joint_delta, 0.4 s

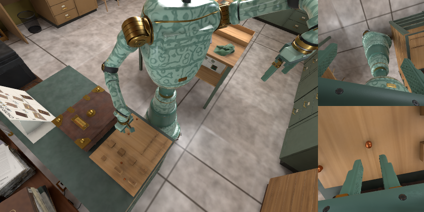R joints -27 24 10 107 56 -98 -1, 198 -396 62, 0 0 -100, 49 -87 1, 29. L joints 132 34 -113 89 161 -114 86, 444 194 599, 1 0 -100, 0 -100 0, 110. Torso joints 579. Base. Camera 638 -447 1008, -46 29 -84, 41 91 8

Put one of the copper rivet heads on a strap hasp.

R523494483472484512495500 L500500500499500500500500 B500500500
